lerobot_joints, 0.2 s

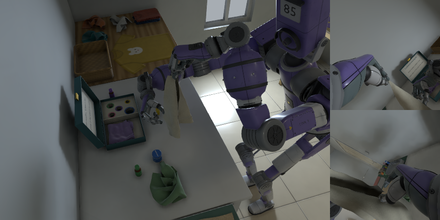R joints 95 22 -48 46 134 -75 14, 617 -21 240, -57 82 -1, 81 56 -17, 12, tips 15 28 125, 15 66 126, 7 43 74, -10 40 66. L joints 123 16 -41 100 43 -102 36, 573 15 473, 43 -6 -90, -85 31 -42, 0, tips 11 -44 125, 20 -50 125, 6 -45 63, -10 -43 56. Torso joints 370. Base. Camera 750 624 971, -15 -68 -72, -96 27 -5
{"right_j1.pos": 95.5, "right_j2.pos": 21.6, "right_j3.pos": -47.9, "right_j4.pos": 45.5, "right_j5.pos": 133.5, "right_j6.pos": -75.0, "right_j7.pos": 13.7, "right_grip.pos": 13, "right_thumb_x.pos": 15.1, "right_thumb_y.pos": 27.6, "right_thumb_z.pos": 124.6, "right_index_x.pos": 15.4, "right_index_y.pos": 65.9, "right_index_z.pos": 125.7, "right_middle_x.pos": 6.5, "right_middle_y.pos": 43.4, "right_middle_z.pos": 74.0, "right_ring_x.pos": -9.9, "right_ring_y.pos": 39.8, "right_ring_z.pos": 65.9, "left_j1.pos": 123.2, "left_j2.pos": 16.1, "left_j3.pos": -41.2, "left_j4.pos": 99.5, "left_j5.pos": 43.4, "left_j6.pos": -101.6, "left_j7.pos": 36.4, "left_grip.pos": 0, "left_thumb_x.pos": 11.3, "left_thumb_y.pos": -44.2, "left_thumb_z.pos": 124.7, "left_index_x.pos": 19.9, "left_index_y.pos": -50.1, "left_index_z.pos": 125.5, "left_middle_x.pos": 6.1, "left_middle_y.pos": -44.8, "left_middle_z.pos": 62.8, "left_ring_x.pos": -9.9, "left_ring_y.pos": -42.8, "left_ring_z.pos": 55.6, "t1.pos": 369.9, "forward.pos": 0.0, "left.pos": 0.0, "turn_left.pos": 0.0}

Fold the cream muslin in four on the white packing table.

{"right_j1.pos": 95.3, "right_j2.pos": 20.8, "right_j3.pos": -47.9, "right_j4.pos": 46.3, "right_j5.pos": 133.0, "right_j6.pos": -73.7, "right_j7.pos": 14.3, "right_grip.pos": 12, "right_thumb_x.pos": 15.0, "right_thumb_y.pos": 28.3, "right_thumb_z.pos": 124.2, "right_index_x.pos": 15.4, "right_index_y.pos": 65.6, "right_index_z.pos": 125.7, "right_middle_x.pos": 6.5, "right_middle_y.pos": 43.5, "right_middle_z.pos": 73.7, "right_ring_x.pos": -9.9, "right_ring_y.pos": 39.8, "right_ring_z.pos": 65.9, "left_j1.pos": 123.2, "left_j2.pos": 16.1, "left_j3.pos": -41.1, "left_j4.pos": 99.5, "left_j5.pos": 43.4, "left_j6.pos": -101.6, "left_j7.pos": 36.4, "left_grip.pos": 0, "left_thumb_x.pos": 16.7, "left_thumb_y.pos": -58.1, "left_thumb_z.pos": 119.9, "left_index_x.pos": 19.1, "left_index_y.pos": -36.2, "left_index_z.pos": 119.8, "left_middle_x.pos": 6.1, "left_middle_y.pos": -44.4, "left_middle_z.pos": 62.9, "left_ring_x.pos": -9.9, "left_ring_y.pos": -42.8, "left_ring_z.pos": 55.5, "t1.pos": 369.9, "forward.pos": 0.2, "left.pos": 0.0, "turn_left.pos": 0.0}
